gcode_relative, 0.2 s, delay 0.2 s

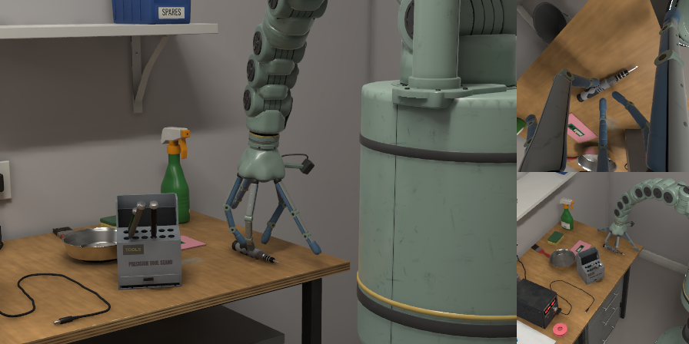R 617 -118 37, 14 0 -99, 0 100 0, 34, tips 0 -22 192, 134 -44 169, 15 21 192, -13 18 191, -137 -45 167. Camera -700 899 494, 77 -60 -19, -62 -79 0

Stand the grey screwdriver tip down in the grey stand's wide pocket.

G91 G1 X14.5 Y0.7 Z1.0 A0.0 B0.0 C0.0 S32.8
